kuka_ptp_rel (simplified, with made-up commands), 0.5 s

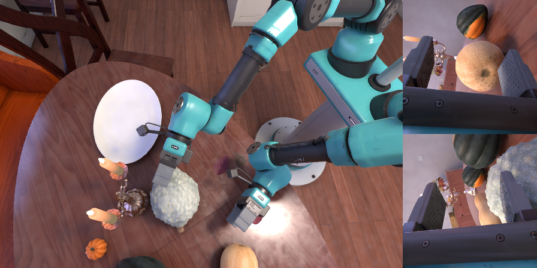R joints -14 69 66 -67 -22 -66, 916 83 190, 66 67 -33, -10 -36 -93, 68. L joints -5 60 97 32 -77 66, 765 258 103, 89 45 -5, 1 -12 -99, 80. Camera 895 219 744, -20 -36 -91, -93 37 5

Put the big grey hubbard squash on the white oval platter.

R: PTP_REL {A1 0.14, A2 -0.90, A3 0.35, A4 -1.28, A5 0.13, A6 1.30}
R: GRIP(72.0)
L: PTP_REL {A1 1.05, A2 -0.58, A3 0.75, A4 -9.40, A5 1.45, A6 -3.55}
L: GRIP(84.0)
